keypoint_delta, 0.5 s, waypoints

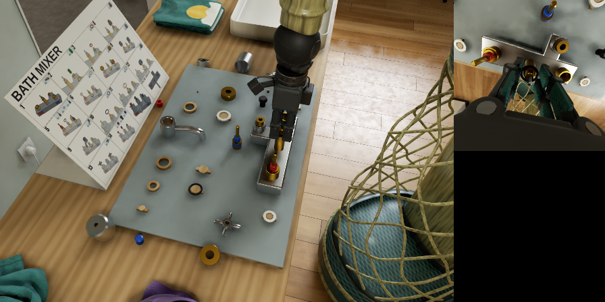R 132 677 620, 0 100 -2, 26 2 97, 29. Camera 797, 0 78 63, 100 0 0

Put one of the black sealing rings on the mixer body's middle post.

R499513500508501528493500472
